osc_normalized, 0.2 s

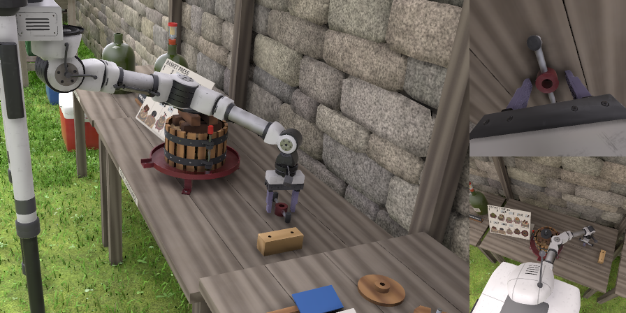R 846 -207 19, -1 -1 -100, -97 23 1, 67. Base. Camera 61 -1405 794, 42 82 -40, 90 -42 7

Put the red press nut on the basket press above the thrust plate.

[0.000, 0.000, 0.000, 0.000, 0.000, 0.000, 0.51, 0.000, 0.000, 0.000]
